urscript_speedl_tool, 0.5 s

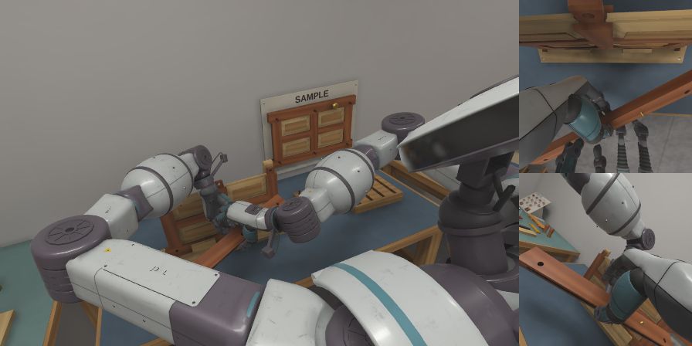R -125 574 649, -39 87 31, -69 -50 53, 62, tips 22 17 153, 34 99 155, 9 99 155. L -117 609 720, 70 47 -53, 44 -88 -19, 16, tips 21 -37 153, 34 -73 155, 9 -74 155. Base. Camera 1610, -4 50 87, 100 9 0

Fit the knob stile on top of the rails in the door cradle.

speedl(in_tool([-0.132, 0.044, -0.177, 0.22, -0.02, 0.09]), a=5) # right
rq_move(122) # right
set_thumb([0.000, 0.000, 0.000]) # right
set_index([0.000, 0.000, 0.000]) # right
set_middle([0.000, 0.000, 0.000]) # right
speedl(in_tool([0.032, 0.039, -0.075, 0.40, -0.09, 0.22]), a=5) # left
rq_move(252) # left
set_thumb([0.000, 0.000, 0.000]) # left
set_index([0.000, 0.000, 0.000]) # left
set_middle([0.000, 0.000, 0.000]) # left
set_base([0.000, 0.000, 0.000])
